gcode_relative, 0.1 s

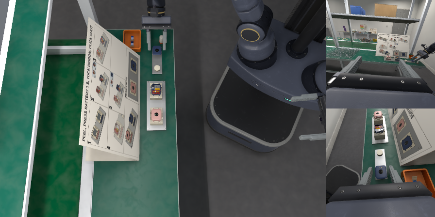R 263 -502 38, 62 34 -71, 48 -88 0, 48. L 378 44 238, 52 -85 -7, -85 -52 -2, 110. Base. Camera 827 -190 1134, -30 -15 -94, -46 89 1

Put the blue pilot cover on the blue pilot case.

T1 G91 G1 X0.3 Y0.5 Z-1.8
